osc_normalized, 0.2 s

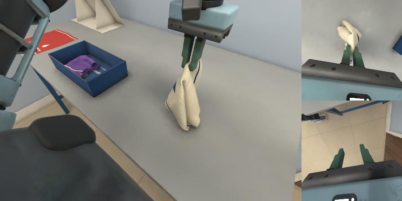R 466 -289 152, 1 0 -100, 100 0 1, 46. L 502 167 191, 0 -1 -100, 0 100 -1, 10. Base. Head 40 47. Camera 221 51 373, 52 44 -73, 64 -77 0

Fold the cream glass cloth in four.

[0.000, 0.000, 0.000, 0.000, 0.000, 0.000, 0.17, -0.027, 0.173, 0.068, 0.027, -0.019, 0.002, 0.89, 0.000, 0.000, 0.000, 0.000, 0.000]
